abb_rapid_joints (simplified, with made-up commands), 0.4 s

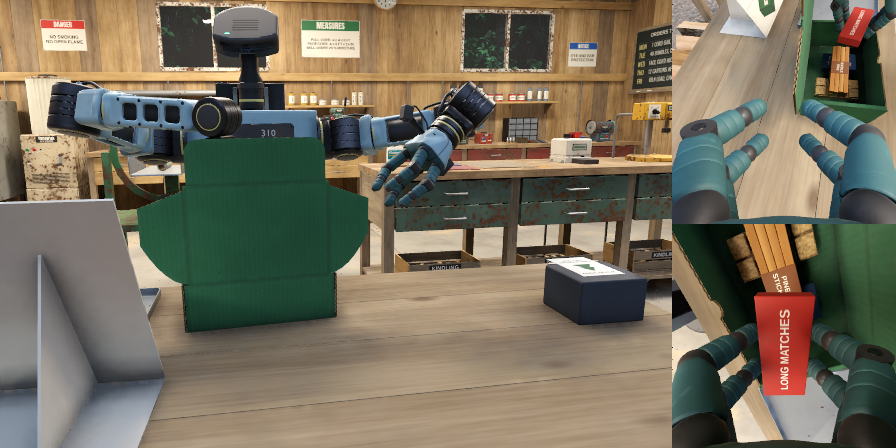R joints 107 26 -101 95 -74 85 -99, 466 -59 125, -1 2 -100, 97 -25 -1, 39, tips 19 -27 131, 19 28 131, -19 28 131, -19 -27 131. L joints 110 65 -104 89 -42 63 -156, 551 222 216, 24 -73 -64, -97 -23 -11, 29, tips 18 23 131, 19 -23 131, -19 -23 131, -19 23 131. Torso joints 604. Base. Camera 1383 -17 334, -97 17 -20, 17 99 -1
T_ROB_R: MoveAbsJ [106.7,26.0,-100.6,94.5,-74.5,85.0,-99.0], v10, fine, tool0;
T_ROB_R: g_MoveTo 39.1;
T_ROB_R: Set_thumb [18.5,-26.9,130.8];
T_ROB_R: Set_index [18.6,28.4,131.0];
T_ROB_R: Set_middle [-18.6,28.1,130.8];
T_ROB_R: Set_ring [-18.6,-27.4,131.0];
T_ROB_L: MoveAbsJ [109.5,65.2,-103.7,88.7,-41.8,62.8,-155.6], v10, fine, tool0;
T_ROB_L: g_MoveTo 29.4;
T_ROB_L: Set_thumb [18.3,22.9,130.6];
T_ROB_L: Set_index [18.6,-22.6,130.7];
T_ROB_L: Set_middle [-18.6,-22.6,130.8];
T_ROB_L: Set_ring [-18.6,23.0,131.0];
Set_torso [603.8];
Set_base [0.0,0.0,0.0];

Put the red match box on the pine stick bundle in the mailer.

T_ROB_R: MoveAbsJ [104.8,14.9,-100.8,85.3,-75.3,84.6,-115.4], v150, fine, tool0;
T_ROB_R: g_MoveTo 24.6;
T_ROB_R: Set_thumb [18.5,-17.3,128.7];
T_ROB_R: Set_index [18.6,13.0,127.6];
T_ROB_R: Set_middle [-18.6,13.5,127.2];
T_ROB_R: Set_ring [-18.6,-13.0,127.5];
T_ROB_L: g_MoveTo 29.5;
T_ROB_L: Set_thumb [18.3,22.8,130.6];
T_ROB_L: Set_index [18.6,-23.5,130.5];
T_ROB_L: Set_middle [-18.6,-23.3,130.6];
T_ROB_L: Set_ring [-18.6,22.8,130.6];
